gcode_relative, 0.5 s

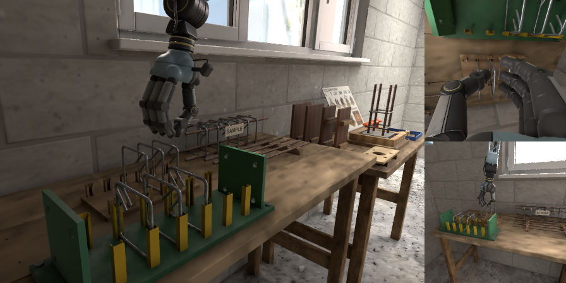R 618 -142 174, 2 20 -98, 13 97 20, 16, tips 0 -21 176, 30 19 178, 0 19 178, -30 19 178. Camera 132 344 318, 58 -78 -25, -80 -60 2

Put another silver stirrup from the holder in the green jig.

G91 G1 X56.0 Y-37.4 Z-9.3 A0.0 B0.0 C0.0 S16.9
